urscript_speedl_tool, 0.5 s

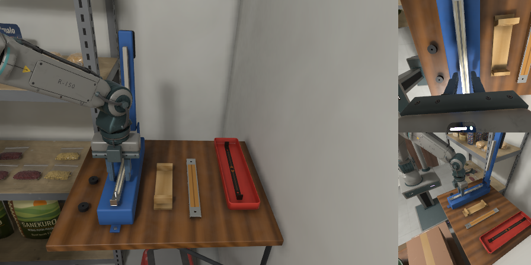R -177 492 558, 0 100 0, 100 0 8, 30. Base. Camera 575, 4 53 85, 100 -7 0

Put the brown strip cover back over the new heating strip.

speedl(in_tool([-0.008, 0.169, -0.029, -0.26, 0.11, 0.01]), a=5)
rq_move(186)
set_base([0.000, 0.000, 0.000])
